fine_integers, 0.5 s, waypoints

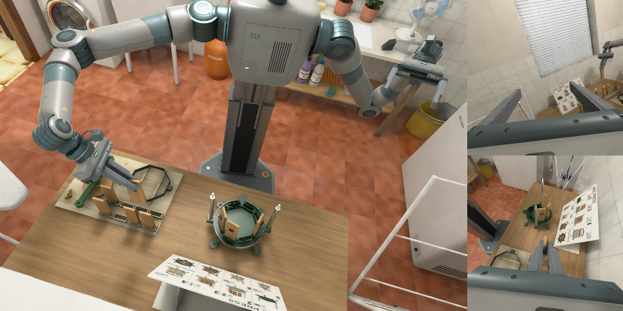R 601 -378 364, 2 64 -77, 100 -4 0, 11. L 322 431 606, 87 -48 -7, -49 -86 -16, 128. Base. Camera 1039 -125 1148, -60 4 -80, -7 99 11
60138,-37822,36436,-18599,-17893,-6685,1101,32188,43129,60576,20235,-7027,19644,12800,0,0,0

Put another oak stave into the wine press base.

64186,-18381,40448,-16848,-19161,-6066,1,32191,43172,60552,20221,-7032,19661,12800,-1,3,3
